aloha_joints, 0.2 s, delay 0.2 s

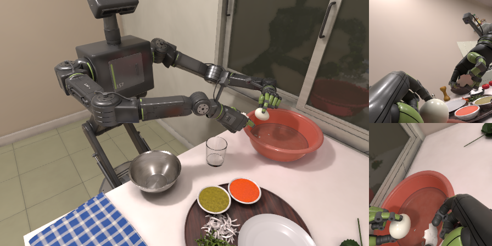R joints 88 6 -91 65 -91 30 -91, 594 197 175, -18 88 -43, 95 4 -31, 18, tips 16 24 106, 17 70 108, 6 44 70, -10 41 61, -22 40 55. L joints 52 44 -29 49 139 -72 -71, 611 302 153, 26 -79 -56, -47 40 -79, 24, tips 16 -21 124, 15 -75 125, 7 -45 63, -10 -43 56, -22 -42 51. Torso joints 364. Camera 966 -476 665, -59 56 -58, 69 72 -1
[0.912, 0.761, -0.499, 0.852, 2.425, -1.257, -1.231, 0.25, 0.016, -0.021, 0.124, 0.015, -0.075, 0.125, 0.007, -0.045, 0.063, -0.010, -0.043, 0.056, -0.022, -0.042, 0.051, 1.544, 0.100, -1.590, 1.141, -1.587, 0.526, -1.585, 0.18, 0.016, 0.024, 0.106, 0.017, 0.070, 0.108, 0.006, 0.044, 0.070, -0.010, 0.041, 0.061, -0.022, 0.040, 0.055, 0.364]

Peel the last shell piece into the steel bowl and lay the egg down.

[0.958, 0.855, -0.619, 1.014, 2.238, -1.055, -1.015, 0.10, 0.017, -0.037, 0.121, 0.017, -0.059, 0.123, 0.006, -0.045, 0.064, -0.010, -0.042, 0.056, -0.021, -0.042, 0.051, 1.691, 0.393, -1.663, 1.510, -1.620, 0.639, -1.543, 0.03, 0.017, 0.027, 0.106, 0.017, 0.067, 0.107, 0.006, 0.044, 0.069, -0.010, 0.041, 0.061, -0.021, 0.040, 0.056, 0.363]
